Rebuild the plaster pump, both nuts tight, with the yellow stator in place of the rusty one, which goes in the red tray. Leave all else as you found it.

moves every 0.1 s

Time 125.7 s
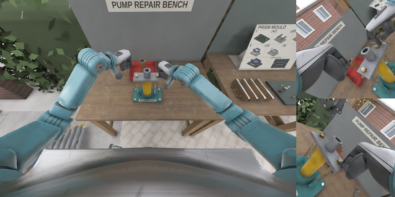C558 R518606359486593534458463583000t521544580i520535619m506544575e588589276 L476589358518593533456538418000t521456580i517452625m506456574e411589277 E500558

R477501504
R482501504
R487501504i496522509
R493501503i496525509
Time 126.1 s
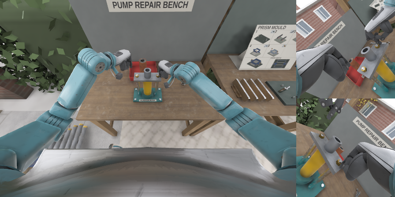C558 R519606360484593533456463582000t521542581i520533618m506544575e589588278 L476589358518593534456538418000t521456580i517452625m506456574e412589277 E500558

R498501501i495527510
R501501498i495527509
R501501494i496523506
R499500491i497519504
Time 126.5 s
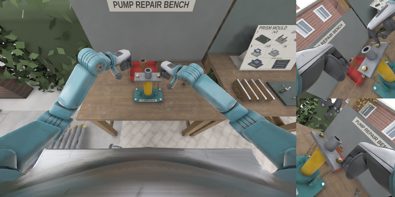C558 R522606358483593533457463582000t521544580i517551625m506544575e593587275 L476589358518593533456538418000t521456580i517452625m506456574e413589277 E500558

R496500491i498515503e503501497
R491499492
R486499493i498511501
R480499495i499506501
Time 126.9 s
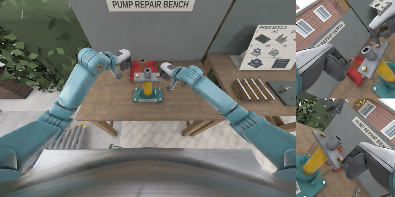C558 R521606356485593534458463583000t521544580i516556627m506544575e592588274 L476589358518593533456538418000t521456580i517452625m506456574e412589276 E500558

R475499497i499504501
R471499500i500503500
R471499502i500504501
R470498502
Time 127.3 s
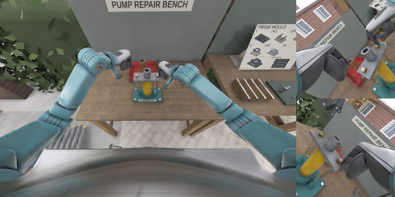C558 R519606359486593535459463583000t521544580i518545623m506544575e588588276 L476589358517593533456538418000t521456580i517452625m506456574e411589277 E500558

R469489499i498511503
R470479497i498511504
R479469494i498514504
R515471499i500499500
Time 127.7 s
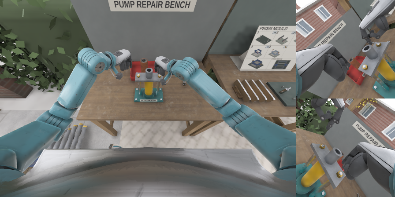C558 R515597358483593534457462582000t521544580i516554626m506544575e589586280 L477589358518592533457538418000t521456580i517452625m506456574e415589277 E500558

R533472498i500497499
R534476498
R519485498i501495499
R506494499i501496499
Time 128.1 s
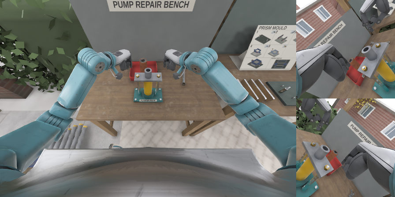C558 R525589358483593534457462582000t521544580i517550625m506544575e596581280 L476589358518592533457538418000t521456580i517452625m506456574e413589277 E500558

Ri501496499
Ri500498500
hold
hold
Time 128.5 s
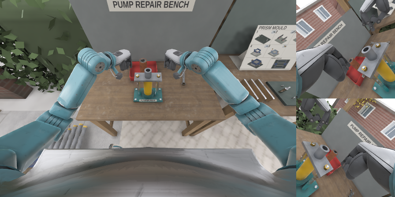C558 R525589358483593534457462582000t521544580i517547624m506544575e596581280 L476589358518593533457538418000t521456580i517452625m506456574e413589277 E500558

R499517499
R498532497
R497537497
R497531498
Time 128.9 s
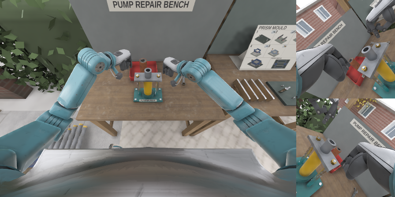C558 R524601357483593533457462582000t521544580i517547624m506544575e596585276 L476589358518593533457538418000t521456580i517452625m506456574e413589277 E500558

R497523499
R496514499
R492506497
R487502495
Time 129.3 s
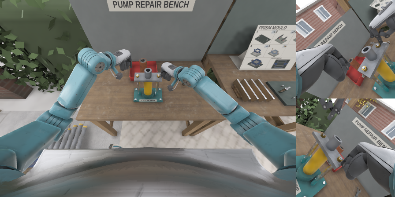C558 R521606356483593534457462582000t521544580i517547624m506544575e594588273 L476589358518593533457538418000t521456580i517452625m506456574e413589277 E500558

R485500496
R483500497
R479500499
R475500500
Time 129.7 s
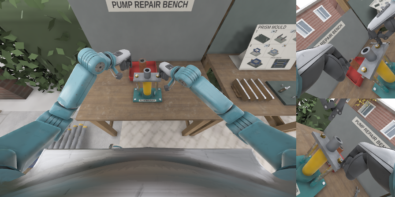C558 R519606357485593534458462583000t521543580i518541622m506544575e589589275 L476589358518593533456538418000t521456580i517452625m506456574e412589277 E500558

R474500503i499507502
R474501505i498510504
R477501506i498514505
R482501506e495497507
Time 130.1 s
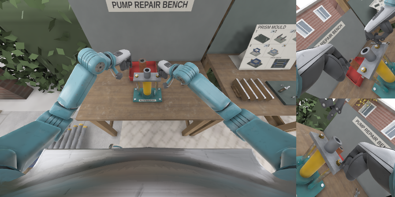C558 R518606360485593534457463582000t521543581i520531616m506544575e587589277 L476589358518593534456538418000t521456580i517452625m506456574e412589277 E500558

R488502503i497517508
R494502501i495526511
R499503498i495524511
R502503497i495529511
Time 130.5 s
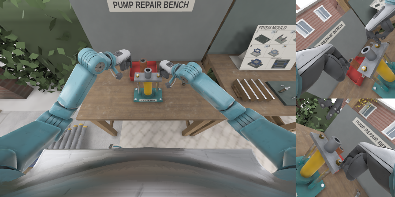C558 R520605360483593533456463582000t521543581i519539621m506544575e591587277 L476589358518592534456538418000t521456580i517452625m506456574e413589277 E500558

R502503495i495526508
R500502493i496523506
R496500492i497518504
R491499493
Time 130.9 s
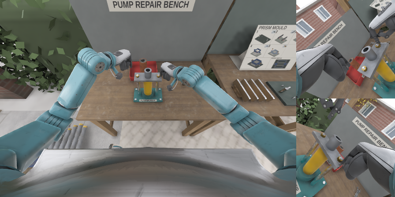C558 R522606356484593534457463582000t521544580i516556627m506544575e593588274 L476589358518593533456538418000t521456580i517452625m506456574e413589277 E500558

R485499495i498508501
R479499496
R475499498i499505501
R471497499i499507502
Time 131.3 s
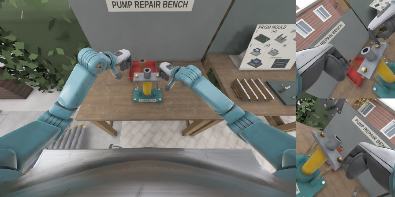C558 R520606357486593535459463583000t521544580i517551625m506544575e590589275 L476589358518593533456538418000t521456580i517452625m506456574e412589277 E500558

R469489497i498509502
R470479494i498511502
R479468493
R513512504500504495500i500502500 B500500499
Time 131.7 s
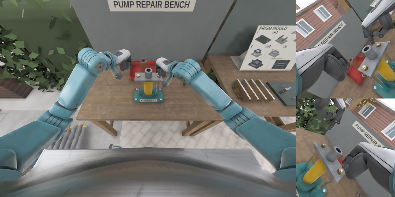C558 R516598357484593534457462582000t521544580i516556627m506544575e590588278 L477589358518592534457538418000t521456580i517452625m506456574e415589277 E500558

Ri501494499
Ri501493498
Ri501496499
Ri501494498
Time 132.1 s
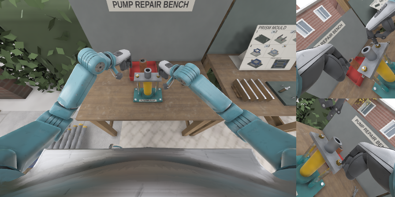C558 R520605358488593535459463584000t521544580i516553626m506544575e590589276 L476589358518593533457538418000t521456580i517452625m506456574e413589277 E500558

Ri501493498
Ri501492498
R499503499i501492497
Ri501494498
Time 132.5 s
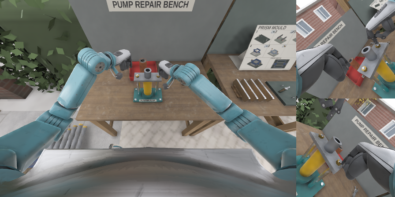C558 R520605358488593535459463583000t521544580i517550625m506544575e590589276 L476589358518593533457538418000t521456580i517452625m506456574e413589277 E500558

hold
Ri501493498
R499499498i501494498
R499493498i501493498
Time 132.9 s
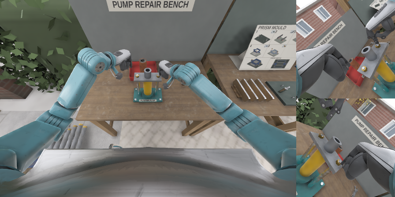C558 R520604358488593534459464584000t521544580i517547624m506544575e589589276 L476589358518593533457538418000t521456580i517452625m506456574e413589277 E500558

R500487499499499501500i501493498
R503481500i500499499
R508474501499498501500i500502501
R514466501499496503500i500501501
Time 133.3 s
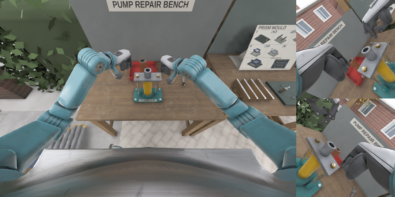C558 R522595358485593533458464583000t521544580i518545624m506544575e591586278 L476589358518593533457538418000t521456580i517452625m506456574e413589277 E500558

R514470501499496503500
R507485500i499502501
hold
hold
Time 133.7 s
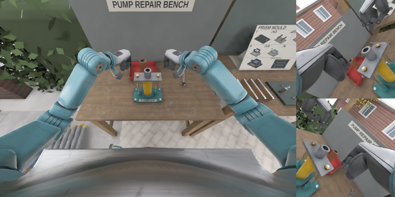C558 R524589358483593532456464582000t521544580i517547624m506544575e595582280 L476589358518593533457538418000t521456580i517452625m506456574e413589277 E500558

R500502500
R500516499
R499531497
R498536496
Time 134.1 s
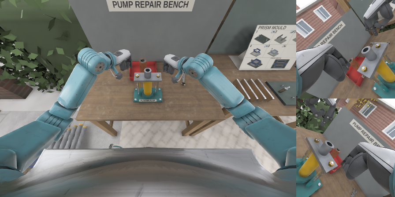C558 R524598357483593532456464582000t521544580i517547624m506544575e595584277 L476589358518593533457538418000t521456580i517452625m506456574e413589277 E500558

R497531497
R497522499
R497514499
R493506498
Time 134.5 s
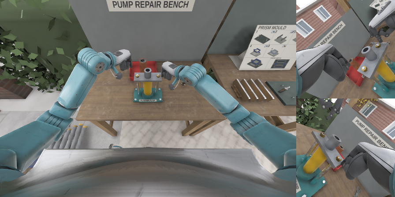C558 R523606356483593532456464582000t521544580i517547624m506544575e594588274 L476589358518593533457538418000t521456580i517452625m506456574e413589277 E500558

R487502495
R485500495
R484500497
R480500499
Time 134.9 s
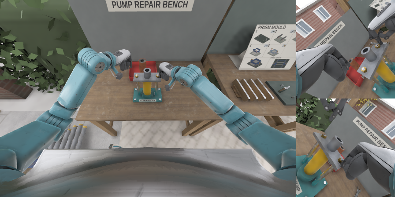C558 R519606356484593533457464583000t521544580i518544623m506544575e589590274 L476589358518593533456538418000t521456580i517452625m506456574e412589277 E500558

R476500501
R475501503i499507502
R475501505i498510504
R479501506i498514505
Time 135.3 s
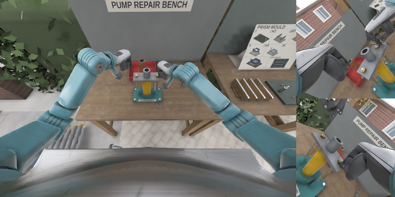C558 R517606359485593532457464583000t521542581i520534618m506544575e586589277 L476589358518593534456538418000t521456580i517452625m506456574e412589277 E500558

R484501507
R490501505i497517508
R496501503i495527512
R501501500i495525511
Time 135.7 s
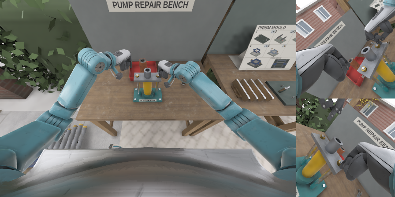C558 R518606360483593531455464582000t521543581i520532617m506544575e588588278 L476589358518592534456538418000t521456580i517452625m506456574e413589277 E500558

R505501499i494530511
R506501498i494530510
R505501498i495528508
R502501498i495527507
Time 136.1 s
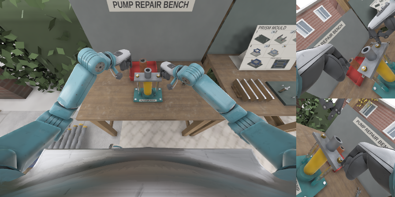C558 R521606357483593532456464582000t521544580i517550625m506544575e592589274 L476589358518593533456538418000t521456580i517452625m506456574e413589277 E500558

R493501495i496520504e499502499
R486500495i497515502e494502501
R480500497i498511502e489503503
R475500500i498508501
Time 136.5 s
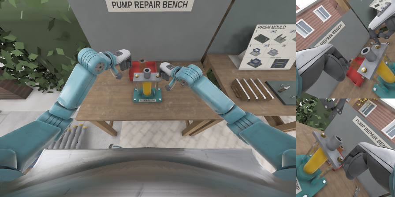C558 R520606356485593533458464583000t521544580i516553626m506544575e590589274 L476589358518593533456538418000t521456580i517452625m506456574e412589277 E500558

R472500501i498512502
R470501503i498513502
R471501504
R474501504i496523506
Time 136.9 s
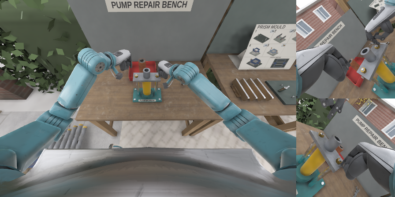C558 R518606360486593533457464583000t521544580i519542620m506544575e587589277 L476589358517593534456538418000t521456580i517452625m506456574e411589277 E500558

R478501504i496519507
R484501502i496524508
R490501501i496522508
R495501498i496520508
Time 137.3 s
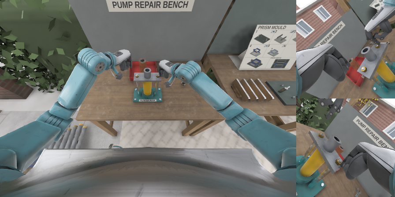C558 R520606360484593532456464582000t521544580i519539619m506544575e589588277 L476589358518593534456538418000t521456580i517452625m506456574e412589277 E500558

R499501496i496520508
R500501494
R500501492i497515505
R496501492i498512503
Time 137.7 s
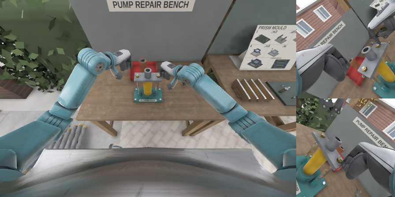C558 R521606357483593532456464582000t521544580i517551625m506544575e592588275 L476589358518593533456538418000t521456580i517452625m506456574e413589277 E500558

R492501492i498509502
R486500494i499504501
R480500496i500501501
R475500498i500499500
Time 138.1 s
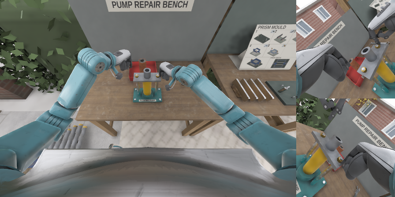C558 R520606357485593533458464583000t521544580i517551625m506544575e590589274 L476589358518593533456538418000t521456580i517452625m506456574e412589277 E500558

R472499498i500499500
R470491495i500499500
R471481492i500501500
R479469493i500500499
